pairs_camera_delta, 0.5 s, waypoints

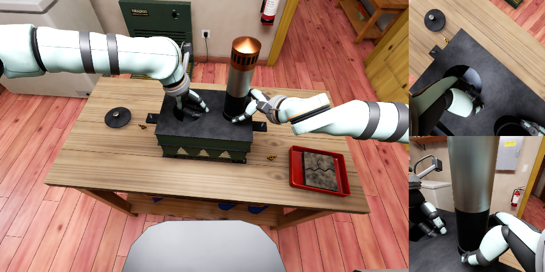R 84 -71 528, -67 33 67, 9 -86 51, 52, tips 12 8 105, 19 73 105, 5 72 105. L 5 -71 544, 83 36 43, 55 -38 -74, 0, tips 13 -38 102, 21 -48 106, 5 -47 106. Base. Camera 602, 0 -52 -85

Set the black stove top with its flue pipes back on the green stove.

R: position x=+1 y=-1 z=-2 rotation rx=+0.0 ry=-0.1 rz=-0.2 grip=-15 thumb thumb_x=+6 thumb_y=+31 thumb_z=-7 index index_x=-1 index_y=-15 index_z=-2 middle middle_x=-1 middle_y=-15 middle_z=-3 | L: position x=-2 y=-2 z=-3 rotation rx=-0.4 ry=+0.3 rz=-0.2 thumb thumb_x=+4 thumb_y=-25 thumb_z=-15 index index_x=-7 index_y=+24 index_z=-12 middle middle_x=-1 middle_y=+19 middle_z=-13 | base forward=+0 left=+0 turn_left=+0.0
